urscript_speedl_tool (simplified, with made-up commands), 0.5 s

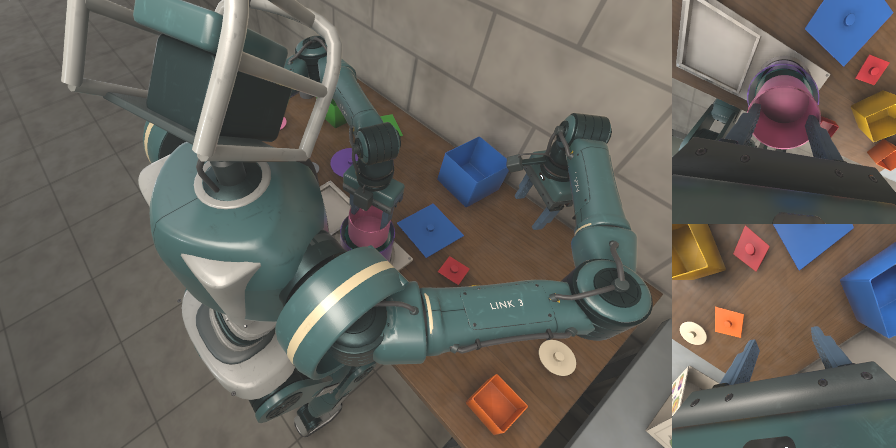R 403 636 468, -1 100 -1, -15 1 99, 74. L 58 634 453, -1 100 0, 81 1 -58, 63. Base. Camera 811, -2 83 56, 100 2 0

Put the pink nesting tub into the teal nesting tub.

right: speedl(in_tool([0.000, -0.001, 0.000, 0.00, 0.00, 0.00]), a=5)
right: rq_move(84)
left: speedl(in_tool([-0.002, -0.001, 0.045, 0.00, 0.00, 0.00]), a=5)
left: rq_move(105)
set_base([0.000, 0.000, 0.000])
